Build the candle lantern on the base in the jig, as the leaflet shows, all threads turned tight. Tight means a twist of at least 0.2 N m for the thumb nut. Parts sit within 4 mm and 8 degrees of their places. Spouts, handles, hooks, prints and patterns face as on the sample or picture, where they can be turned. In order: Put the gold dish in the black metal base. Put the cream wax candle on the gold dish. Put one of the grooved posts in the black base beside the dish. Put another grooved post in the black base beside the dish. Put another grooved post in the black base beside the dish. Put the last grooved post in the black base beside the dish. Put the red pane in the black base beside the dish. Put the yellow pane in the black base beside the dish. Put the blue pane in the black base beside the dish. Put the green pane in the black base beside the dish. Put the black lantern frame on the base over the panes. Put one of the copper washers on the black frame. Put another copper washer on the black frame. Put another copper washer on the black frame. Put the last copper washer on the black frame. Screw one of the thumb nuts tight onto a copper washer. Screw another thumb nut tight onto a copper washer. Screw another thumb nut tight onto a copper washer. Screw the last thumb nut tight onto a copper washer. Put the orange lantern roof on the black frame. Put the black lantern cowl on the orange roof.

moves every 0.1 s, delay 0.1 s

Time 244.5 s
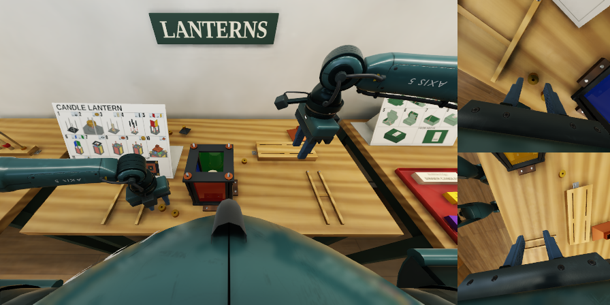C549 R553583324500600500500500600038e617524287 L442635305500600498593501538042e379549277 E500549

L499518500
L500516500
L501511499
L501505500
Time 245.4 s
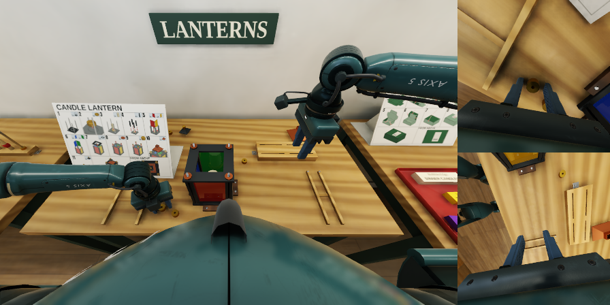C549 R553583324500600500500500600038e617524287 L442642305500600498593501537041e381552278 E500549

L500500500
hold
hold
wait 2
L500494500
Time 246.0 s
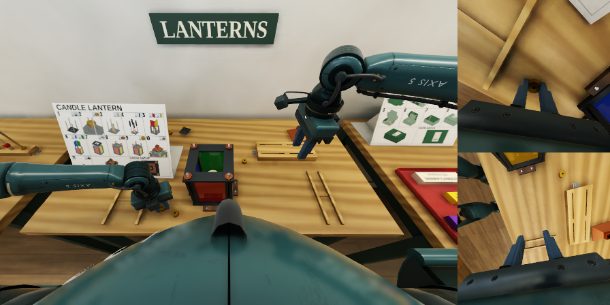C549 R553583324500600500500500600038e617524287 L441642305500600498593501537022e381552278 E500549

L500486500
L501475501500498500500
L503464501500495500500e495485496
L506453501500491501500e496479499
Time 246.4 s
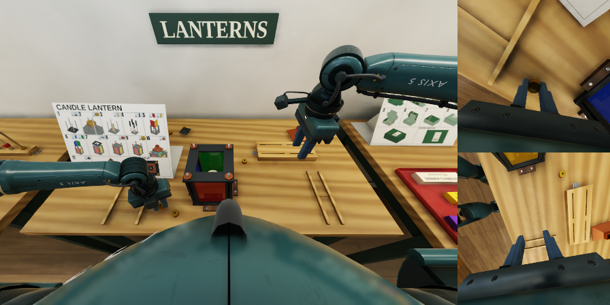C549 R553583324500600500500500600038e617524287 L442636305500600498592501538022e380550277 E500549

L509447501500487501500
L512444502500484500500
L514444502500482500500
L517445503500482501500
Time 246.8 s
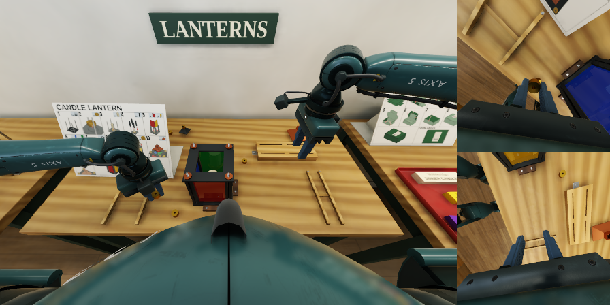C549 R553583324500600500500500600038e617524287 L445614306499600499584501555022e378542276 E500549

L520448503500482501500e512477517
L526459503500484500500
L532472504500486500500
L540488506500487500500
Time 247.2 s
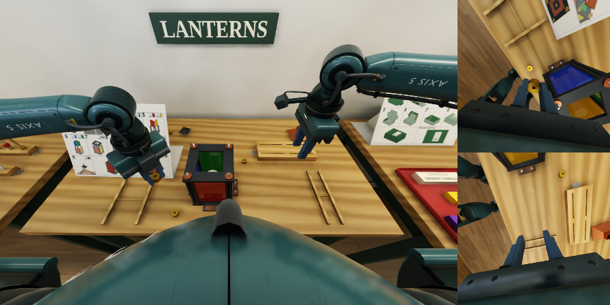C549 R553582324500600500500500600038e617524287 L454592307499600499566501575022e383532283 E500549

L545500507500488500500
L540505505500491500500
L529504504500495500500
L515503502500498499500
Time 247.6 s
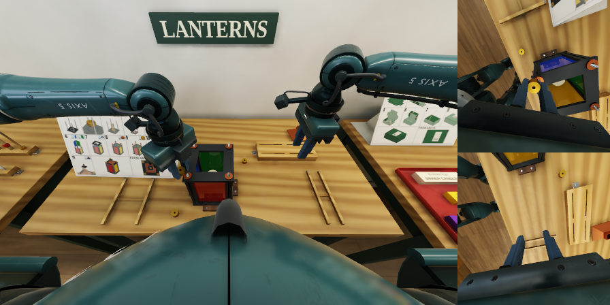C549 R553582324500600500500500600038e617524286 L470589309498600498553502584022e399530298 E500549

hold
hold
hold
hold
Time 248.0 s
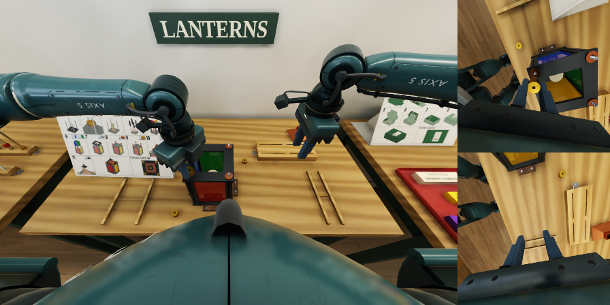C549 R553582324500600500500500600038e617524287 L476590310499600498551502586022e402531300 E500549

L499500500
L497501501
L496502502
L496502502501500499500
L496501502
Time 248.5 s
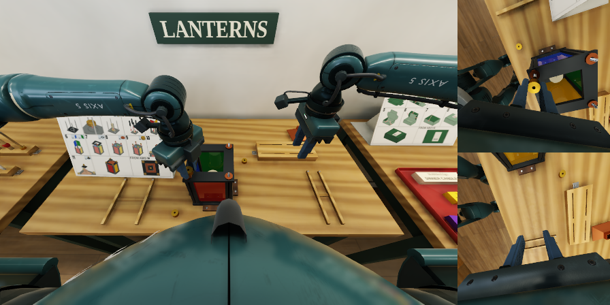C549 R553582324500600500500500600038e617524287 L475591310499600498551502586022e401531300 E500549

L496501502
L496501502
L497501502
L498503501
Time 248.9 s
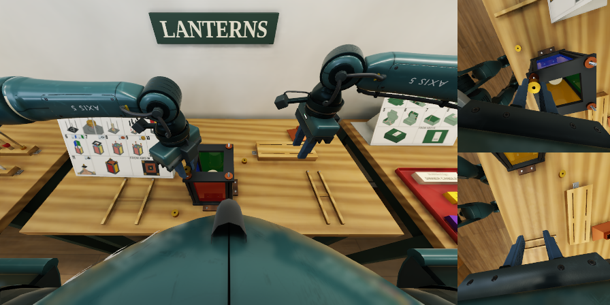C549 R553582324500600500500500600038e617524287 L473591311500600499551501586022e399532298 E500549

L499505500
L500505500
L500505500
L500506500
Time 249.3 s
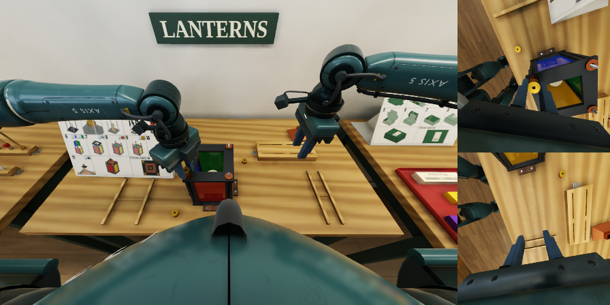C549 R553582324500600500500500600038e617524287 L473593311500600499551501586022e399532298 E500549

L500505500
hold
L500500500
hold
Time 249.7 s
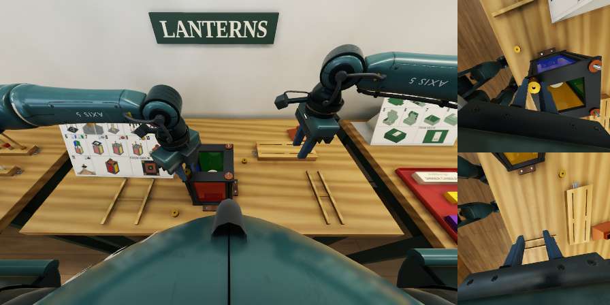C549 R553582324500600500500500600038e617524286 L473595311500600499551501586022e399534298 E500549

L500500500
L500500500501502500500
L500500500500516500500e500497500
L500500500500533500500
L500500500500546499500
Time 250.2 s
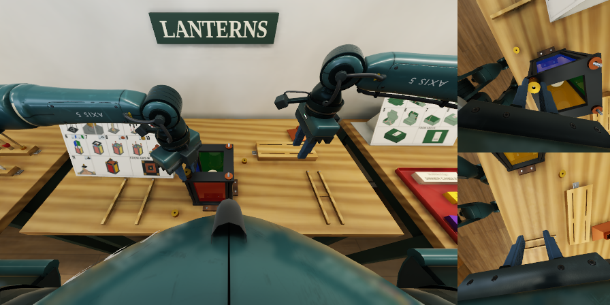C549 R553583324500600500500500600038e617524287 L473595311500600499559501580022e399533298 E500549

L500500500500554499500
L500500500500557499500e499499499
L500500500499558499500
L501500500499557499500
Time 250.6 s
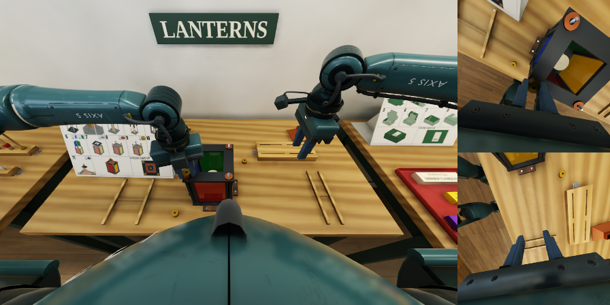C549 R553583324500600500500500600038e617524287 L473595311500600500599500516022e399533298 E500549

L501500500499557499500
L501500500499558499500
L501500500499558499500e501498500
L501500500499557499500
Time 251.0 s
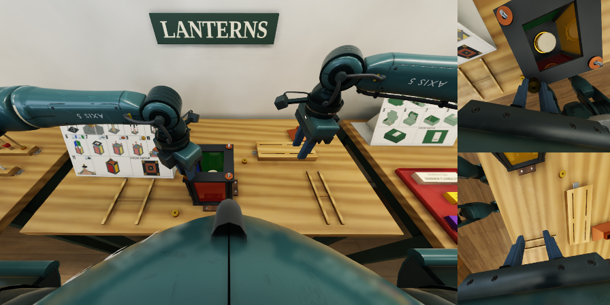C549 R553583324500600500500500600038e617524287 L473595311500600499576499435022e399535298 E500549

L501500499499557499500
L501500499498558499500
L501500499498558500500
L501500499499558500500e502498501
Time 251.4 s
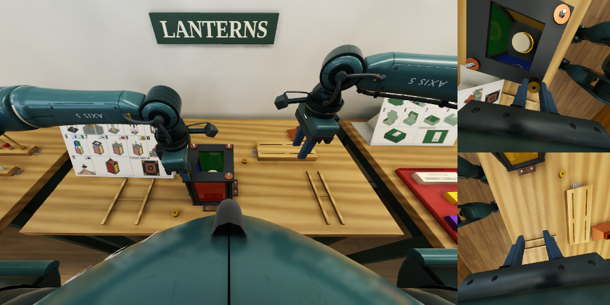C549 R553583324500600500500500600038e617524286 L472595311500600499499499400022e398534298 E500549

L501500499499557500500
L501500499498557500500
L501500499498558500500
L501500499499558500500
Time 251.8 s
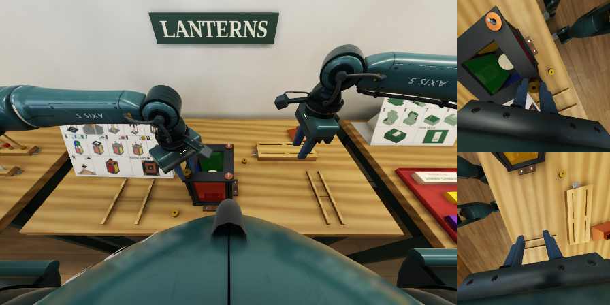C549 R553583324500600500500500600038e617524286 L472595312500600500423500436022e399534298 E500549

L501500499499558500500e502498501
L501500498499557500500
L500500498499557500500
L500499499499558500500
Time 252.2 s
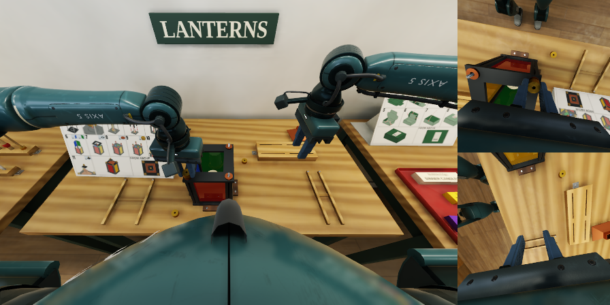C549 R553583324500600500500500600038e617524286 L473595312500600500402500518022e399535298 E500549

L500499499499557501500
L500499499499550500500e503497501
L500499499499541500500
L500499499500524501500
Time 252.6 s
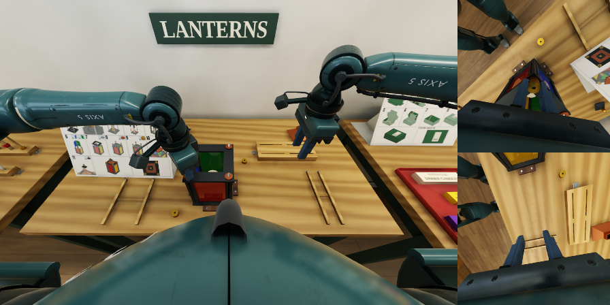C549 R553583324500600500500500600038e617524286 L473595312500600500440500580022e398535298 E500549

hold
hold
L500499499500484501512
L500499499500466500500
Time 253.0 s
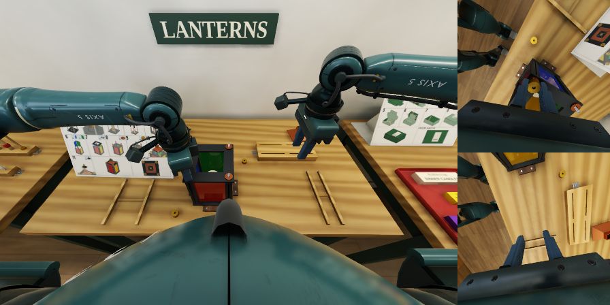C549 R553583324500600500500500600038e617524286 L473596311500600500466500594022e399535298 E500549

L500500499500454500500
L500500500500447500500
L500500500500444500500e500498500
L500500500500443500500
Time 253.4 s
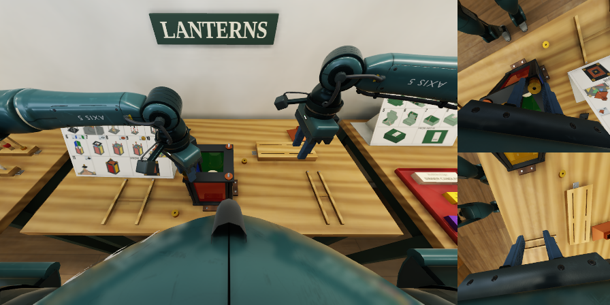C549 R553583324500600500500500600038e617524287 L473595311500600500416500555034e398536298 E500549

L500500500500444500500
L500500500500444499500
L500500501500444499500e499499499
L500500500500444500500
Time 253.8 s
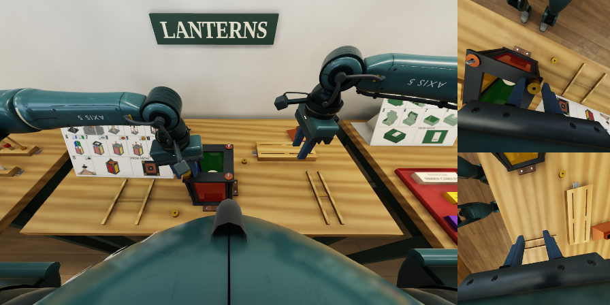C549 R553583324500600500500500600038e617524287 L473595311501600500404501473034e398536298 E500549

L500500500500444500500
L500501500500444500500e501498500
L500500500500444500500
L500499500500444500500
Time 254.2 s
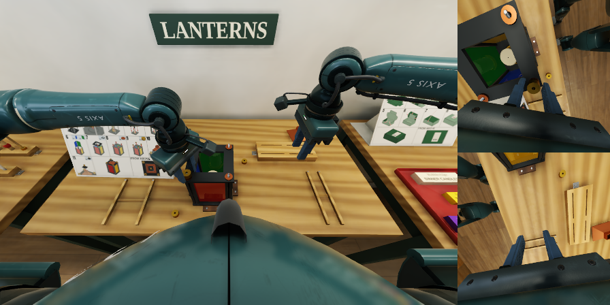C549 R553583324500600500500500600038e617524287 L473596311501600500457500410034e398535298 E500549

L500500500501444499500
L500501500501445500500
L500500500500444500500e502498501
L500500500500444500500
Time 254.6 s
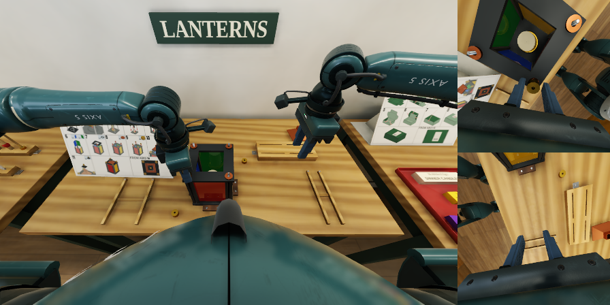C549 R553582325500600500500500600038e617524287 L473595311501600501539500408034e398535298 E500549

L500500500500444499500
L500500500500444499500
L499500500500444500500e500498500
L500500500500444500500
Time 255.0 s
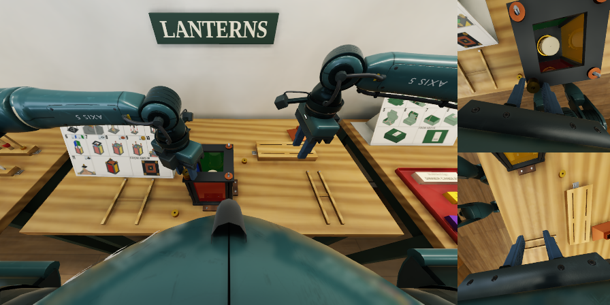C549 R553583324500600500500500600038e617524287 L473595311501600501595499469034e398535298 E500549

L500500500500444500500
L500500500500444500500
L500500500500444500500e501499501
L500500500500445500500
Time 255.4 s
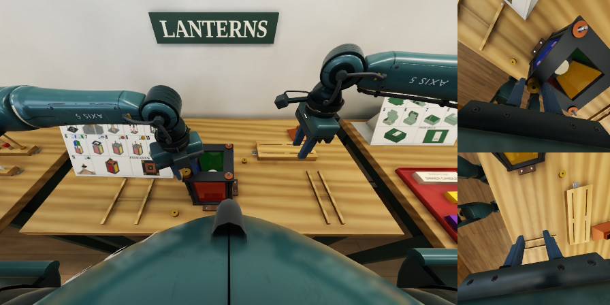C549 R553582324500600500500500600038e617524287 L473595311500600500591500541034e398534298 E500549

L500501500500451500500
L500501500500460500500
L500500500500477500500
L500500500500492500500
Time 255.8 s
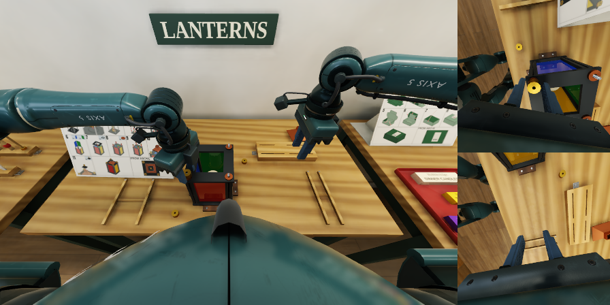C549 R553583324500600500500500600038e617524287 L473596311500600500530500595034e399536299 E500549

hold
hold
L500499500500517500466e501495500
L500499500500535500500
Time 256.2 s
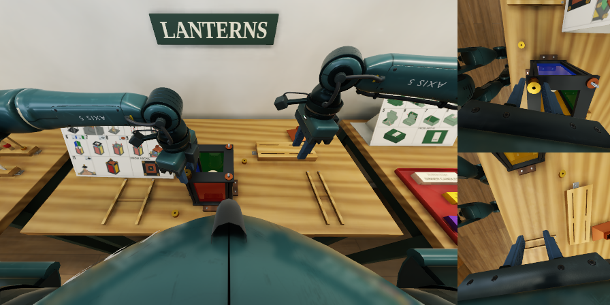C549 R553583324500600500500500600038e617524287 L473596311500600500523500597034e399536299 E500549

L500500500500546500500
L500500500499552500500
L500500500499555500500
L500500500500556500500e501500500
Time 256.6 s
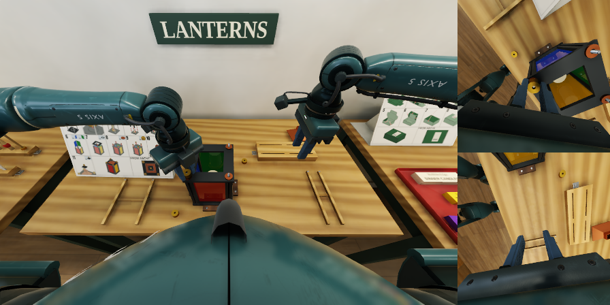C549 R553583324500600500500500600038e617524287 L473595311500600500570500571023e399535298 E500549

L500500500500557500500
L500500500500557500500
L500500500500556500500e501499500
L501500500499556501500
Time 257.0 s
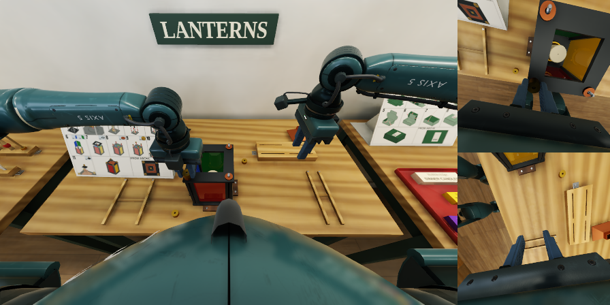C549 R553583325500600500500500600038e617524287 L472596311500600500600500494023e398536298 E500549

L501500500499556501500
L501500500500556500500
L501500500500557499500e499499499
L501500500499556500500
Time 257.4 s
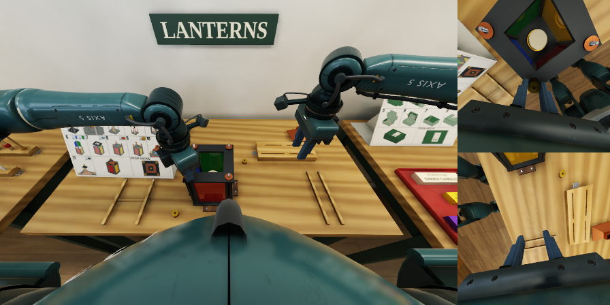C549 R553583324500600500500500600038e617524287 L472596311500600500553500415023e399536298 E500549

L501500500499556500500
L501500499499556500500
L501500499499557500500e499500500
L501500499499557500500
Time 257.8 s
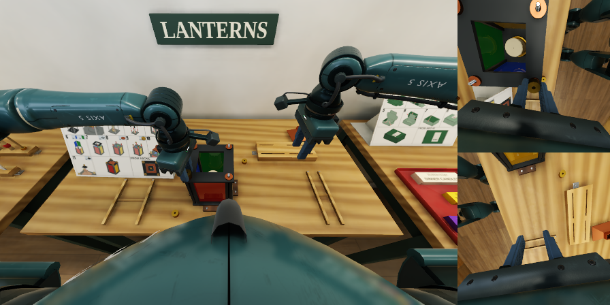C549 R553583324500600500500500600038e617524287 L472596312500600500481500402023e399536298 E500549

L501500499499556500500
L501500499499556500500e500497500
L501500499499557500500
L501500499499557501500
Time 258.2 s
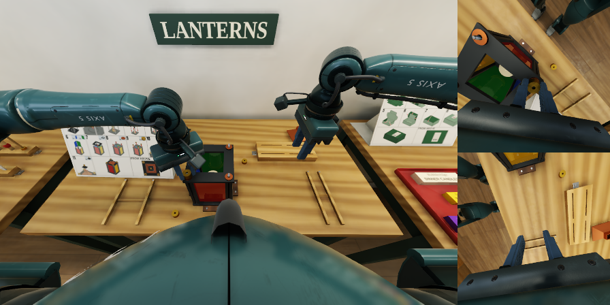C549 R553583324500600500500500600038e617524287 L473596312500600500409500459023e399535298 E500549

L500500499499556501500
L500500499499556500500
L500500499499556500500
L500500499499556501500e501498501
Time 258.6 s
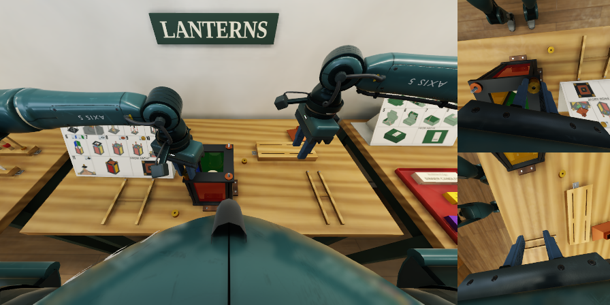C549 R553583324500600500500500600038e617524287 L472596311500600500409500542022e398536298 E500549

L500500499499550501500
L500500499499540500500
L500500499500523500500
L500500499500508500500
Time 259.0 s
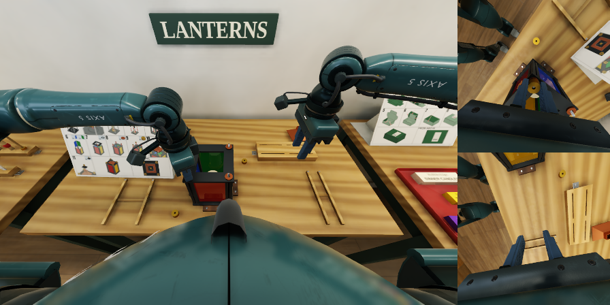C549 R553583324500600500500500600038e617524287 L472596311500600500461500592022e398536298 E500549

hold
hold
L500500499500483500512
L500500499500465500500
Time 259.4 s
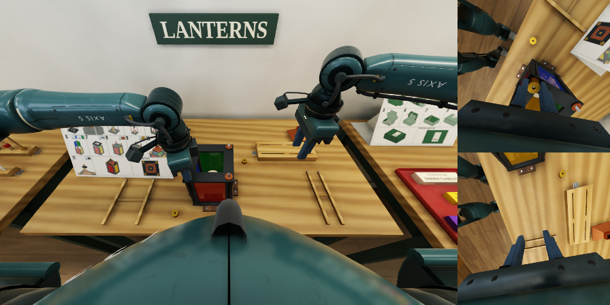C549 R553583324500600500500500600038e617524286 L472596311500600500468500595022e398536298 E500549

L500500499500453500500e500496500
L501500500500447500500
L501500501500444500500
L500500501500444500500
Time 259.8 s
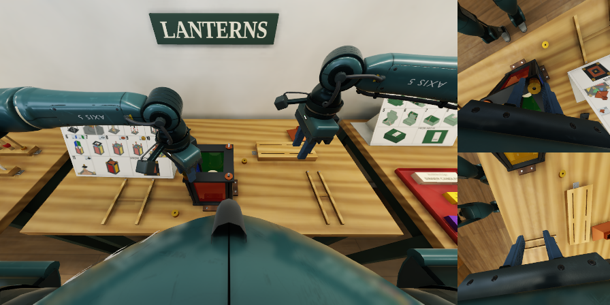C549 R553583324500600500500500600038e617524287 L473596311500600500417500556034e399535299 E500549

L499500500501444499500
L500500500501444499500
L500500500500444500500e500497500
L500500500500444500500
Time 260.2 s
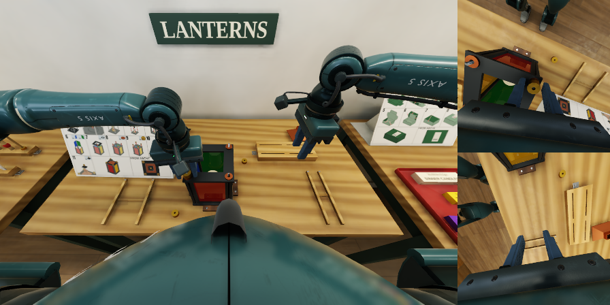C549 R553583324500600500500500600038e617524287 L473596311501600500403501475034e398536298 E500549

L500500500501444500500
L500500500501444500500
L500500500500444499500
L500500500500444499500e499499499
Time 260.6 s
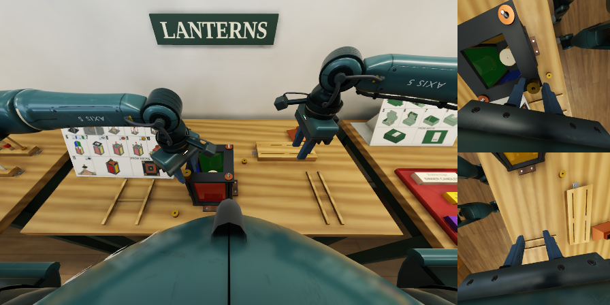C549 R553583324500600500500500600038e617524287 L473596311500600500455500411034e398536298 E500549

L500500500500443500500
L500500500501444500500
L500500500501444500500
L500500500500444500500e499496500
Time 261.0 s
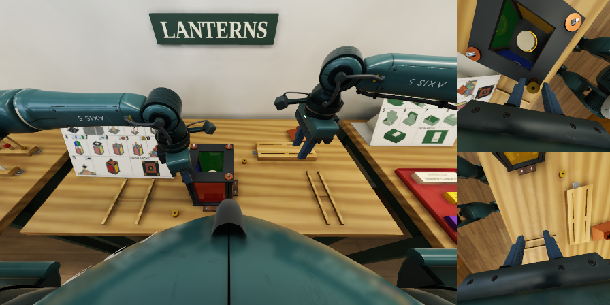C549 R553583324500600500500500600038e617524287 L473596311500600501538500407034e398536298 E500549

L500500501500444499500
L500500501501444500500
L500500500500444500500
L500500499500444500500
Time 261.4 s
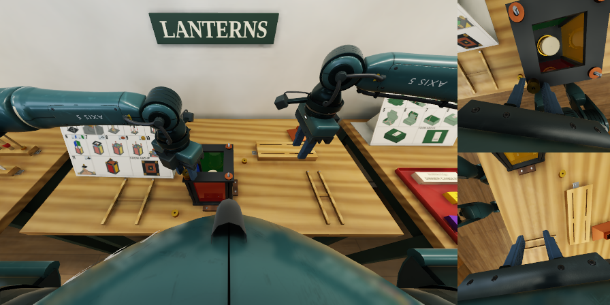C549 R553583324500600500500500600038e617524287 L473595312500600501595500467034e399535298 E500549

L500500500500444500500
L500500500501444500500e499497500
L500500500501444500500
L500500500500445499500
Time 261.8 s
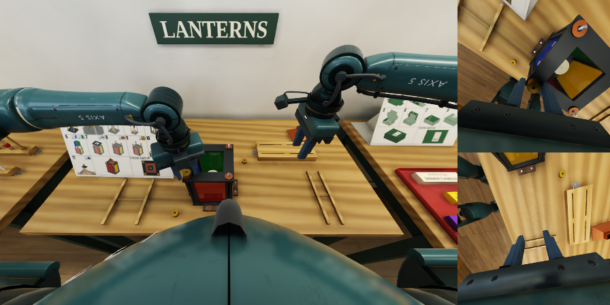C549 R553583324500600500500500600038e617524287 L473595311500600501587500550034e399535299 E500549

L500501500500451499500
L500500500500460500500
L500500500500477500500
L500500500500492500500
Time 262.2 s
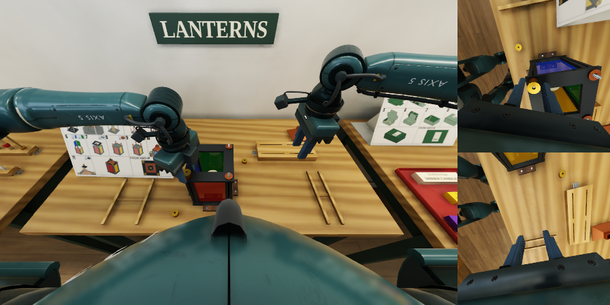C549 R553583324500600500500500600038e617524287 L473595311500600500532500595034e399535299 E500549

hold
hold
L500500500500517500466
L500500500500535500500e501496500
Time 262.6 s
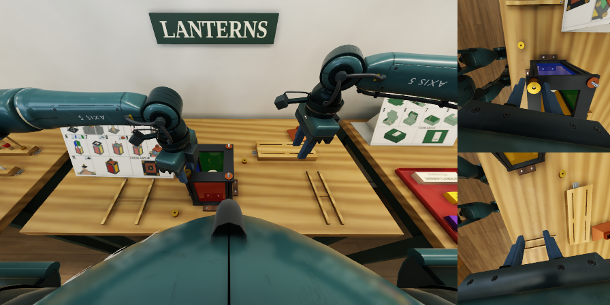C549 R553583324500600500500500600038e617524287 L472596311500600500525500597034e399535299 E500549

L500500500500546500500
L500500500499552500500
L500500500499555500500
L500500500499557500500
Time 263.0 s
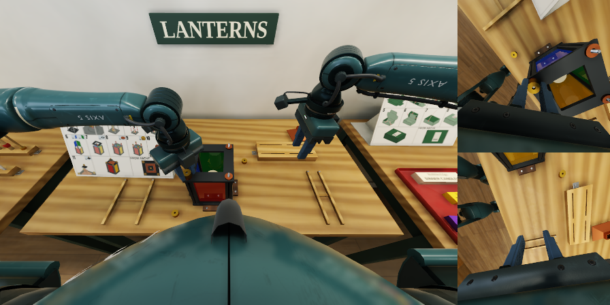C549 R553583324500600500500500600038e617524287 L473596312500600500578500563023e399535298 E500549

L500500500500556501500e502499501
L500500500500556501500
L500500500499556500500
L500500500499556501500
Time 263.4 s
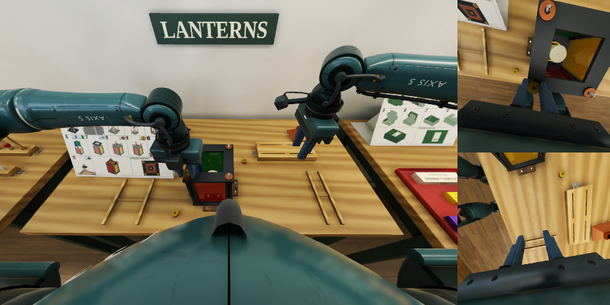C549 R553583324500600500500500600038e617524287 L473596311500600500600500493023e398536298 E500549

L501499500500556501500e501496501
L501499500500557500500
L501499499499556500500
L501499499499556500500
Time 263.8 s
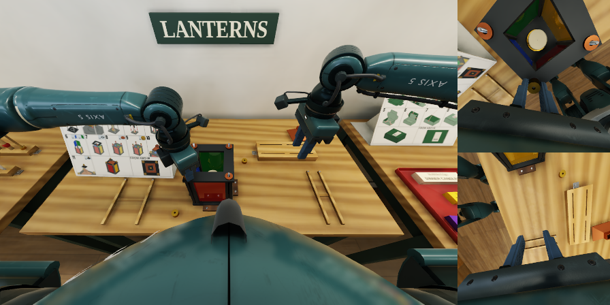C549 R553583324500600500500500600038e617524286 L473596311500600500552500414023e399535298 E500549

L501499499499556500500
L501499499499557500500e499499500
L501499499499556500500
L501499499499556500500
